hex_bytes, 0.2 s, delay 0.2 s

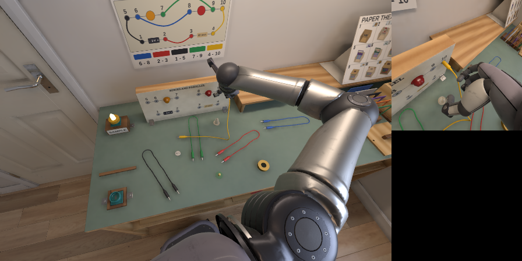R 105 495 509, -39 88 25, 86 26 44, 21, tips 13 16 91, 14 62 92, 5 37 62, -9 34 55. Base. Head -28 56. Camera 685, 0 83 56, 100 0 0

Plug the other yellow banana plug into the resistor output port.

7CD7128C585F7CD648BD4800800800800800800800800800800800800800800800800800
